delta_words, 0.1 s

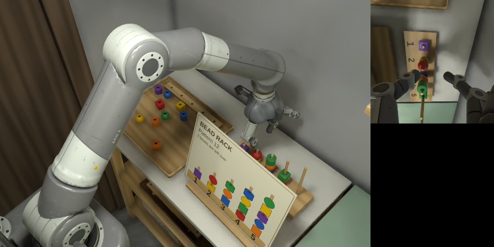R 193 968 754, 8 100 -1, 75 -5 66, 48, tips 0 -37 176, 30 125 157, 0 35 178, -30 124 157. Base. Camera 1116, -4 77 64, 100 5 0

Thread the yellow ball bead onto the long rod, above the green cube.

R left 36 down 10 away 44 tipaway 0 open 1t500500500i500500500m500501500r500500500 B500500500
